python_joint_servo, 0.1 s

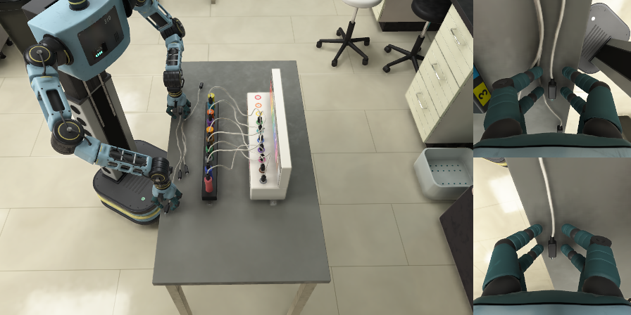R joints 66 38 -98 65 79 -62 12, 528 -285 15, 1 -3 -100, 94 33 0, 27, tips 18 -22 131, 19 22 131, -19 22 131, -19 -22 131. L joints 11 33 -54 115 27 -95 88, 305 123 17, -1 4 -100, -86 -50 -1, 27, tips 19 22 131, 19 -21 130, -19 -21 131, -19 22 131. Torso joints 794. Base. Camera 1104 -764 1306, -28 50 -82, 87 49 0
right.servo_j([1.149, 0.671, -1.703, 1.130, 1.379, -1.081, 0.202])
right.gripper.move(0.027)
right.move_thumb(0.018, -0.022, 0.131)
right.move_index(0.019, 0.022, 0.131)
right.move_middle(-0.019, 0.022, 0.131)
right.move_ring(-0.019, -0.022, 0.131)
left.servo_j([0.196, 0.574, -0.948, 1.999, 0.476, -1.660, 1.537])
left.gripper.move(0.027)
left.move_thumb(0.019, 0.022, 0.131)
left.move_index(0.019, -0.021, 0.130)
left.move_middle(-0.019, -0.021, 0.131)
left.move_ring(-0.019, 0.022, 0.131)
torso.move(0.794)
base.move(0.000, 0.000, 0.000)

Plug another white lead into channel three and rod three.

right.servo_j([1.147, 0.667, -1.706, 1.125, 1.378, -1.081, 0.201])
right.gripper.move(0.028)
right.move_index(0.019, 0.023, 0.131)
right.move_middle(-0.019, 0.023, 0.131)
left.servo_j([0.197, 0.571, -0.947, 2.011, 0.485, -1.678, 1.540])
left.gripper.move(0.029)
left.move_index(0.019, -0.023, 0.132)
left.move_middle(-0.019, -0.022, 0.131)
